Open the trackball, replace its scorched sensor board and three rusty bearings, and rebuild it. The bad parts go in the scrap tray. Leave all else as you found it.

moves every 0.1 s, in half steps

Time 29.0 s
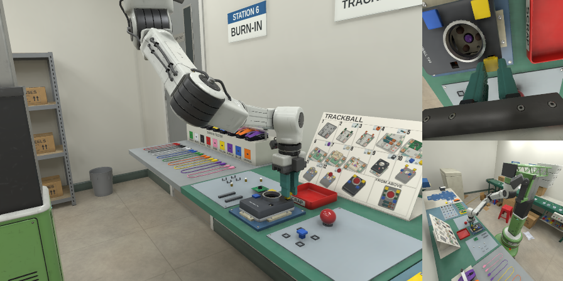C512 R555593469500600500587500550020e491514416

R514454466e500466478
R527468435e495466476
R537490411e492470480
R539510406e495480487
R537532407e498492496
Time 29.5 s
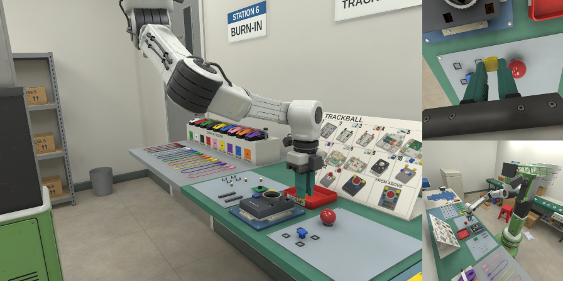C512 R563590450500600500587500550020e490506411

R534546415e506504504
R526556437
R518562460
R508554482
R501540493
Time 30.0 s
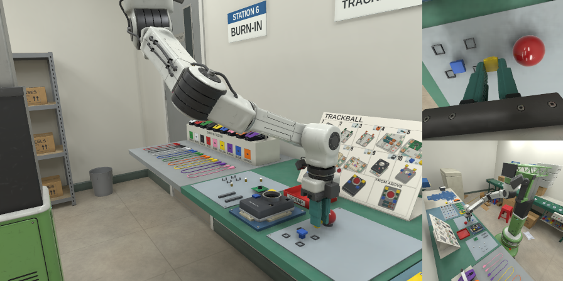C512 R567604438500600500587500550020e492510414

R500522500
R500510500500500500510
R500502500500500500507
hold
hold
